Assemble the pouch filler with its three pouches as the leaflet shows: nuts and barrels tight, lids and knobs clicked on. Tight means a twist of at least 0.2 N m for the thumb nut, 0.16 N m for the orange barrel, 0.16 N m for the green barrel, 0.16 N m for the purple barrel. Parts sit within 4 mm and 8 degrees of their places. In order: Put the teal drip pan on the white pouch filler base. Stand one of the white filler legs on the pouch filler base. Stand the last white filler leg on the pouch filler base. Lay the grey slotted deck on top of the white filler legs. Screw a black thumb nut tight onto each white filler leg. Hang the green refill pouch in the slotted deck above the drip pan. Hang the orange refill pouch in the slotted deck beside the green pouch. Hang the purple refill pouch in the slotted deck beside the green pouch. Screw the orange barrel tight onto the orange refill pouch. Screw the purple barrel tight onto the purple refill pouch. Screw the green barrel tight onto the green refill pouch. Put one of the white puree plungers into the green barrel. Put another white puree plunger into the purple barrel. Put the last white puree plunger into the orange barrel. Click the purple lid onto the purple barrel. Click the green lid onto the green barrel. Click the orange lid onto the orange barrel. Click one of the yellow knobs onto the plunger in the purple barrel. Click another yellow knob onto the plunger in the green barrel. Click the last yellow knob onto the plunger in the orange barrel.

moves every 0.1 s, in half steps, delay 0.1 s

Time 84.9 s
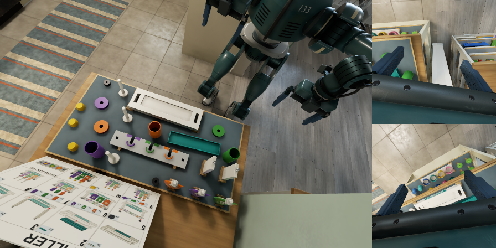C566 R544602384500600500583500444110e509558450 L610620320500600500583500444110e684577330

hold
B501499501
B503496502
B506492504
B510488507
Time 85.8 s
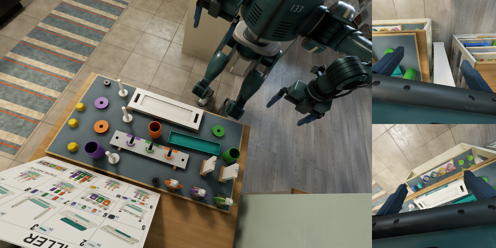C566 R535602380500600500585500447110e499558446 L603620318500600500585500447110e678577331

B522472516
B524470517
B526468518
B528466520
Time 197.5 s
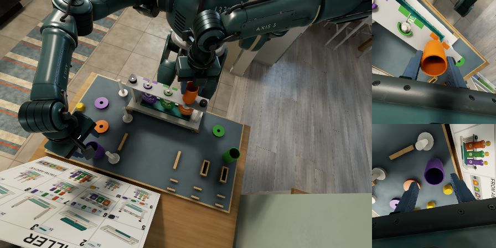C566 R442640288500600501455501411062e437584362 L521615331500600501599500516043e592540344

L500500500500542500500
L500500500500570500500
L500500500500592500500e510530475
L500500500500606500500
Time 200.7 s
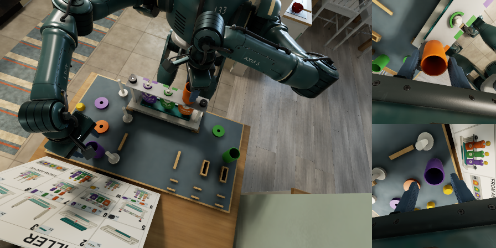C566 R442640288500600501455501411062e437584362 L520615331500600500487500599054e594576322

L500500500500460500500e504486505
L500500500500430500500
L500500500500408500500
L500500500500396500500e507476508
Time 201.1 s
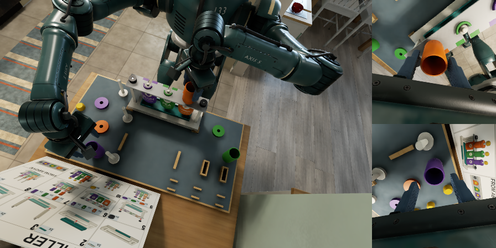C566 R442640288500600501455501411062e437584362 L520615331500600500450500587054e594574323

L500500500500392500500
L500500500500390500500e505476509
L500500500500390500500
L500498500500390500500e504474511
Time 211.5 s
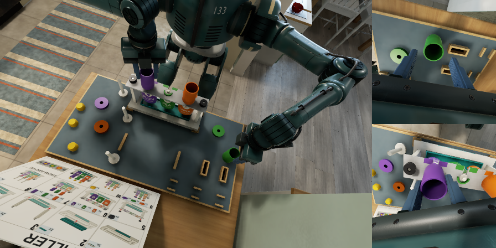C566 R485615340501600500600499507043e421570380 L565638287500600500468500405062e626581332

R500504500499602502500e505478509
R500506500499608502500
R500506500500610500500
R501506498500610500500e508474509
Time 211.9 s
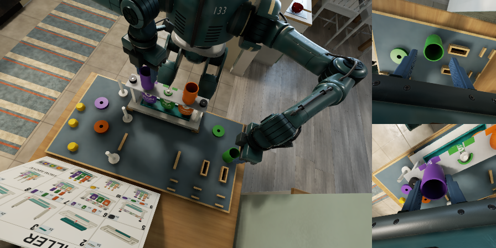C566 R485615340500600500585500447043e422565382 L565638287500600500468500405062e626581332

R501504498500610500500
R500504500499610502500
R500504500499610502500e510474510
R502504501499610502500
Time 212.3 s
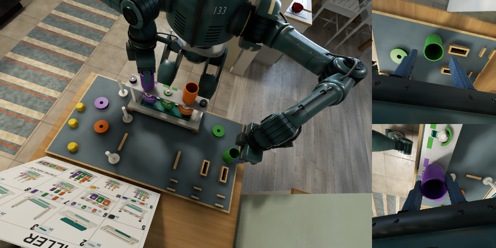C566 R485616340500600500507500400043e424560384 L565638287500600500468500405062e626581332

R502504501499610502500e514470511
R502504501500610500500
R502504501500610500500
R502504501502610501500e519468512
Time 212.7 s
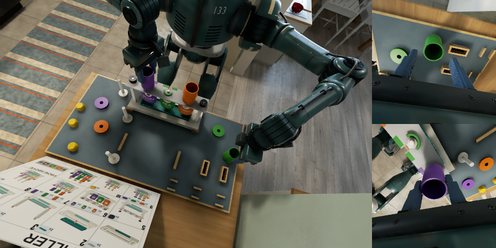C566 R485616340500600500430500428043e426554387 L565638287500600500468500405062e626581332

R502506501502610501500
R502506501502610501500
R502506501502608501500e525468514
R503506502502608501500
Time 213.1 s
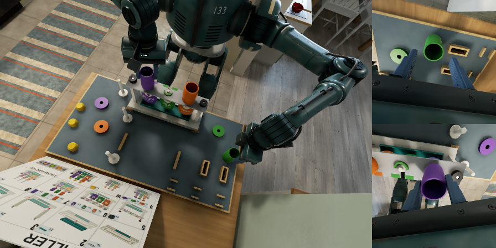C566 R485616340500600500400500504043e429548390 L565638287500600500468500405062e626581332

R503506502502610501500
R503506502502610501500
R503506502502610501500
R503504502502610501500e518486504
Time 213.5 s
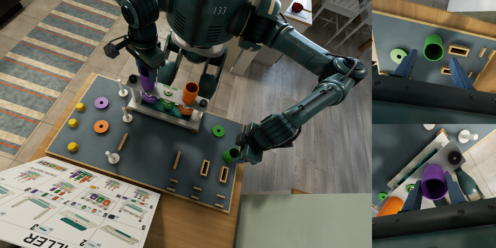C566 R484616340500600500428500569043e435541393 L565638287500600500468500405062e626581332

R503504502502606501500e504498498
R504504501503586500500
R504504501503560500500
R505504504503532500500
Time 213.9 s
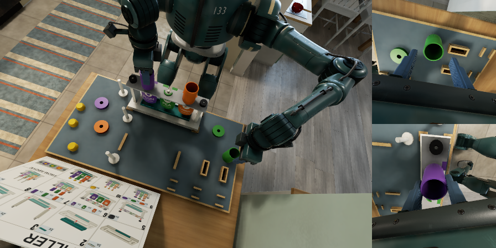C566 R484616340501600500506500600043e437539395 L565638287500600500468500405062e626581332

hold
hold
R504504501503500500500
R500500500500500500500
hold
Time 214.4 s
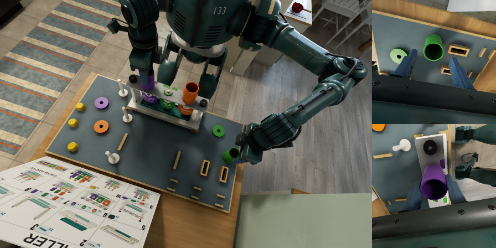C566 R484616340500600499520500598043e439537396 L565638287500600500468500405062e626581332

hold
hold
R500500500500500500511
hold
hold
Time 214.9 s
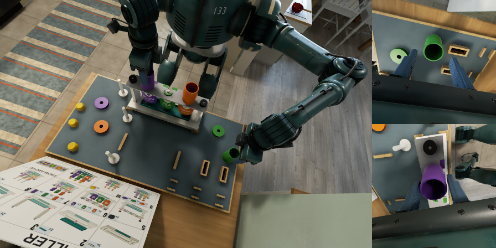C566 R484616340501600499520500598053e439537396 L565638287500600500468500405062e626581332

hold
R500500500500498500500
R502502501502476501500
R502502501502446501500
R500502500500422500500
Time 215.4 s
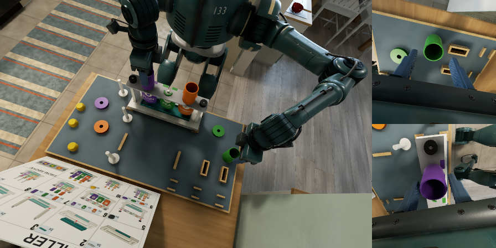C566 R485616340500600500513500599054e438538395 L565638287500600500468500405062e626581332

R498500499500406500500
R498498499500402500500
R496498499500402500500
R496498499500400500500e480526490
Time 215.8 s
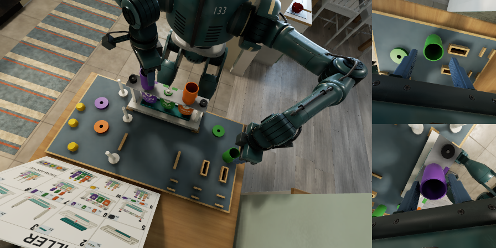C566 R485616340500600500448500585054e432544392 L565638287500600500468500405062e626581332

R498500499500400500500
R500500500500400500500
R500500500500400500500
R498500499500402500500e487522490
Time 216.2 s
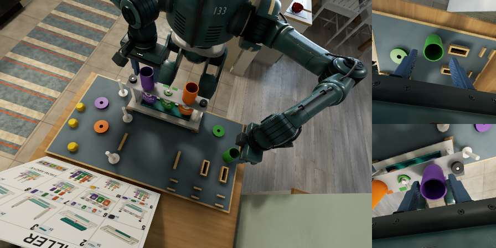C566 R484616340500600500403500525054e428551389 L565638287500600500468500405062e626581332

R498500499500402500500
R500500500500400500500
R500500500500400500500
R501500498500400500500e493520489
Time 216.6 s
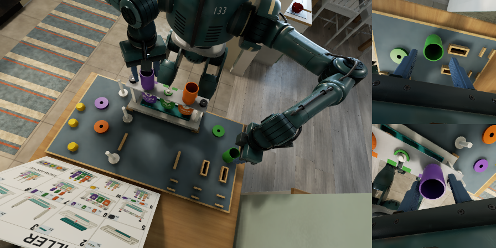C566 R484616340500600500413500451054e425556386 L565638287500600500468500405062e626581332

R500500500500400500500
R500500500499400502500
R500502500502402501500
R498500499502418501500e498514493
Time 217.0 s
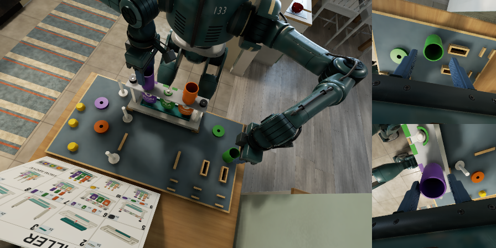C566 R484616340500600499472499404054e423562384 L565638287500600500468500405062e626581332

R500500500500438500460
R500500500500464500460
R500500500500488500460
R500500500500500500490
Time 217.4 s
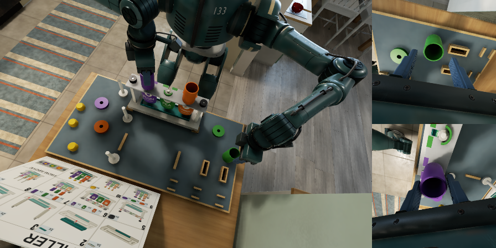C566 R484616340500600499520499402045e422564383 L565638287500600500468500405062e626581332

R500500500500502500490
R500500500500526500490
R500500500500556500500
R500500500500582500500
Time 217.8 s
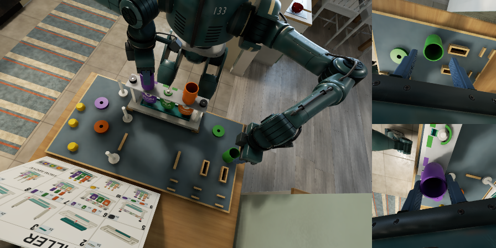C566 R484616340500600500513500401044e422564383 L565638287500600500468500405062e626581332

R500500500498602499500e507474511
R501500498498610499500
R501500498497610500500
R501500498497612500500e512472514
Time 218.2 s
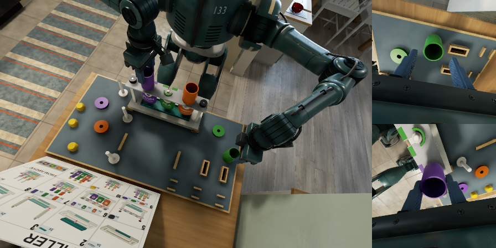C566 R484616340500600500443500418044e424559385 L565638287500600500468500405062e626581332

R501502498497612500500
R501502498497612500500e513470515
R498502499497612500500
R498502499497610500500
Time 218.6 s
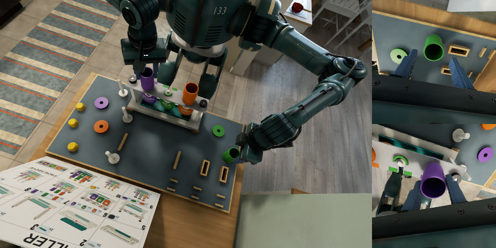C566 R484616340500600501402500478044e427553387 L565638287500600500468500405062e626581332

R498502499497610500500e519468518
R498502499499612502500
R497502500499612502500
R499502502499612502500
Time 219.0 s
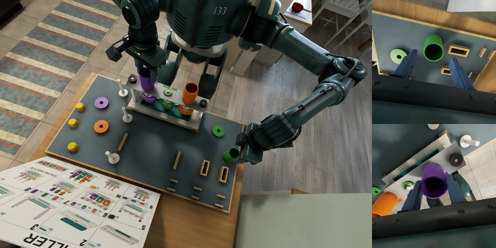C566 R485616340500600500427500568044e431547391 L565638287500600500468500405062e626582332

R499502502499612502500e529464518
R499502502500612500500
R499504502500610500500
R499504502500590500500
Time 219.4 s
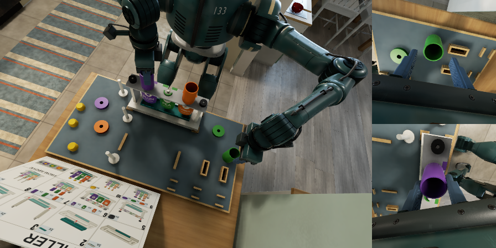C566 R485616340500600500493500600044e437539394 L565638287500600500468500405062e626581332

R499504502500564500500
R499504502500536500500
hold
R498502503500502500500
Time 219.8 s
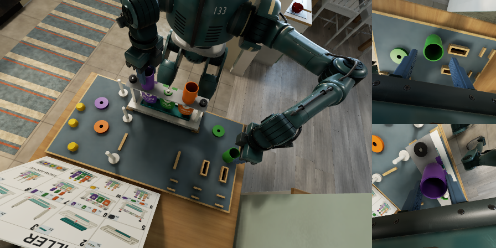C566 R485616340500600500551500586044e442535397 L565638287500600500468500405062e626581332

hold
R500500500
hold
hold
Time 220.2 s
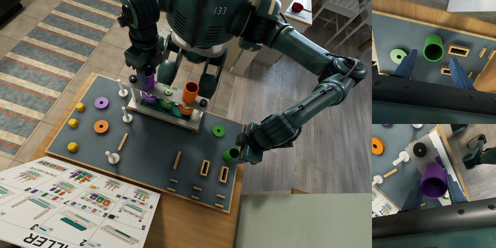C566 R485616340500600499554500584044e442535397 L565638287500600500468500405062e626581332

hold
R499500502500500500510
hold
hold
hold
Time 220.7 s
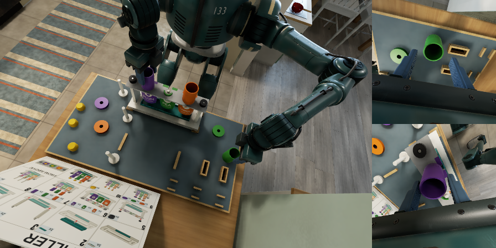C566 R485616340500600500554500584051e442535397 L565638287500600500468500405062e626581332

hold
R500500500500480500500
R499502502500450500500
R497502500500422500500
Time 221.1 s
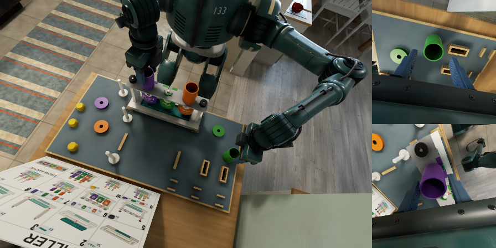C566 R485616340500600500544500590054e441536396 L565638287500600500468500405062e626581332

R498500499500402500500
R498500499500394500500
R498500499500390500500
R497500500502390501500e477530484
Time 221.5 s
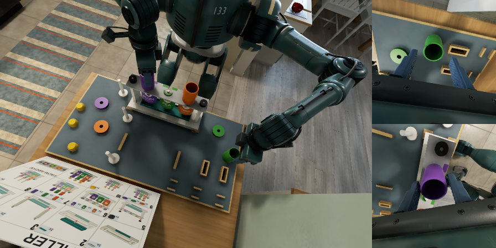C566 R484616340500600500470500595054e434542393 L565638287500600500468500405062e626581332

R498500499502390501500
R500500500500390500500
R500500500500390500500
R498500499500390500500e486526489
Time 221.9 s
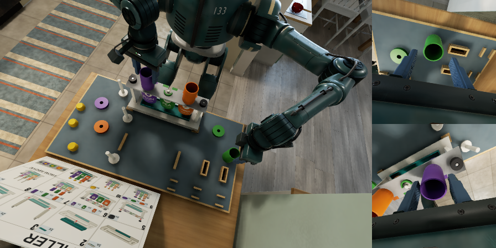C566 R484616340500600500409500540054e429550389 L565638287500600500468500405062e626581332

R498500499500392500500
R500500500500390500500
R500500500500390500500e487526487
R498500499500390500500
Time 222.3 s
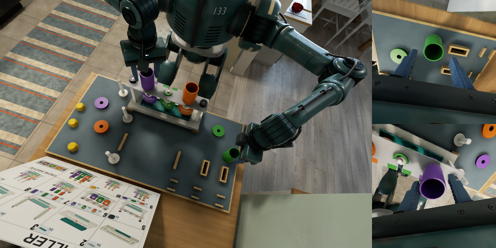C566 R484616340500600500405500468054e425556387 L565638287500600500468500405062e626582332

R500500500502390501500
R500502500502390501500e493522489
R501500498500390500500
R500500500500406500500
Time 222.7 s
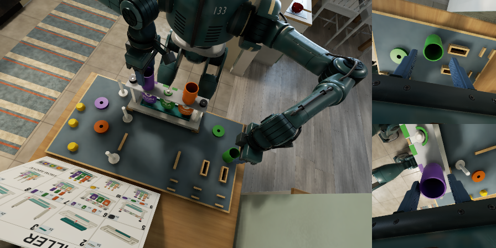C566 R484616340500600500471500404054e423561384 L565638287500600500468500405062e626581332

R500500500500430500460
R500500500500458500460
R500500500500484500460
R500500500500498500460
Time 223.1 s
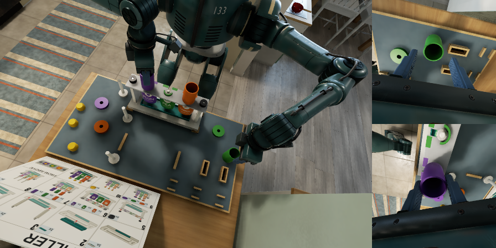C566 R484616340500600499517499401043e422565382 L565638287500600500468500405062e626581332

R500500500500502500490
R500500500500520500490
R500500500500550500490e505484506
R500500500500578500500
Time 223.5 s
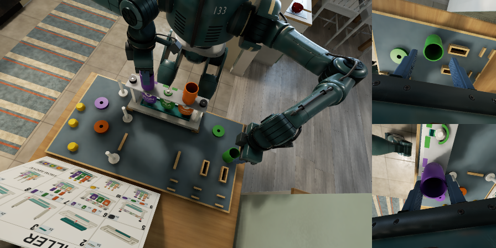C566 R484616340500600499505499400043e422565382 L565638287500600500468500405062e626581332

R500500500500598500500
R501500498498608499500e509472512
R501500498498612499500
R501502498497612500500
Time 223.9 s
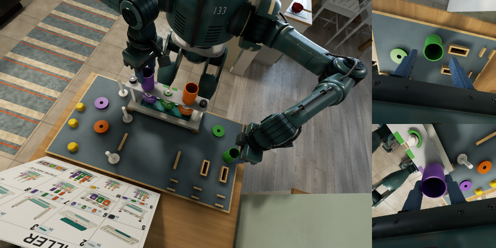C566 R484616340500600500435500424043e424560385 L565638287500600500468500405062e626581332

R501502498497612500500e511472516
R500502497497612500500
R500502497497612500500
R498502499497612500500
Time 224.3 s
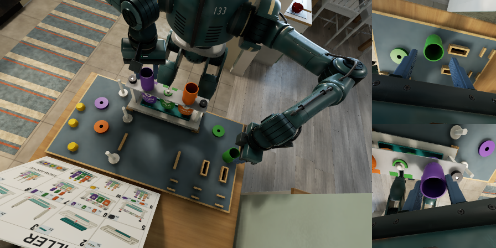C566 R484616340500600501400500500043e426554387 L565638287500600500468500405062e626582332

R498502499496612502500e516466518
R498502499496612502500
R498502499496612502500
R497502498496602502500e522468517
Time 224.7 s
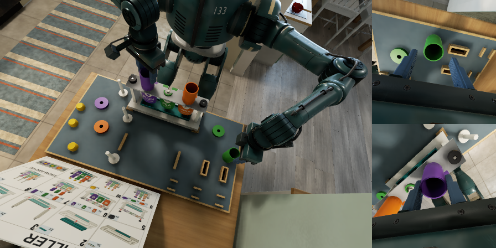C566 R485616340500600501435499576043e430548390 L565638287500600500468500405062e626581332

R496502499499588502500
R496502499499574502500
R497502500498560503500
R497502500499546502500
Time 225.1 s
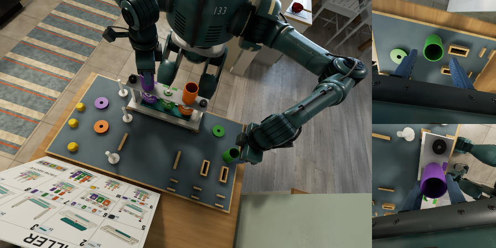C566 R485616340501600501493499600043e434542393 L565638287500600500468500405062e626581332

R494502501499534502500
R496502502499522502500
R496502502
hold
